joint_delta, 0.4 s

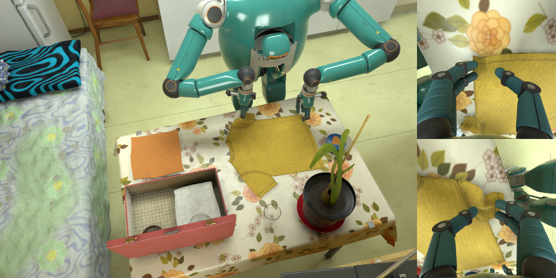R joints 41 48 -57 137 -125 103 105, 250 -149 56, 0 -1 -100, -94 35 -1, 30, tips 0 -24 146, 12 23 147, -12 23 147. L joints 68 47 -81 123 65 -81 -92, 311 107 44, 1 0 -100, 100 -7 1, 31, tips 0 24 146, 12 -24 147, -12 -24 147. Torso joints 486. Base. Camera 1165 -416 1290, -55 6 -84, 18 98 -5

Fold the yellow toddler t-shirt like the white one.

R492489484498479497502501t500500500i500500500m500501500 L497494496493494503500500t500501500i500500500m500500500 B500500500
